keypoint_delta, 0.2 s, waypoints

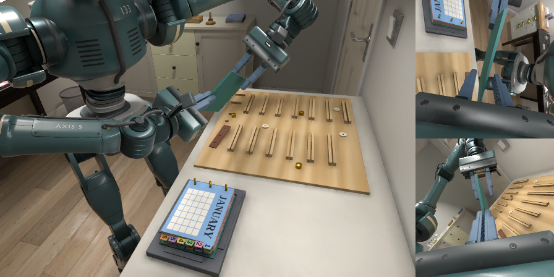R -15 288 588, 61 5 79, 65 53 -54, 3. L 63 285 679, -70 70 -14, -65 -53 54, 32. Base. Camera 521, -3 56 83, 100 6 0

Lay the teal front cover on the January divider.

R494506497503502497497498502 L504496500500500502500500502 B500500500
